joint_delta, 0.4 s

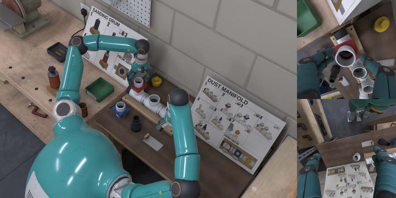R joints 9 142 65 100 -34 107 149, 318 -192 338, 0 0 -100, 0 100 0, 126, tips 0 -75 146, 12 74 147, -12 74 147. L joints 138 78 -97 98 -65 93 26, 504 257 152, -4 3 -100, 94 -35 -4, 63, tips 0 41 145, 12 -39 147, -12 -40 147. Torso joints 387. Base. Camera -270 -711 1478, 43 49 -76, 78 -62 4

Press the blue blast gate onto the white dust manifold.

R500501500500500500500500 L540525545556533555456501t500500500i500500500m500500500
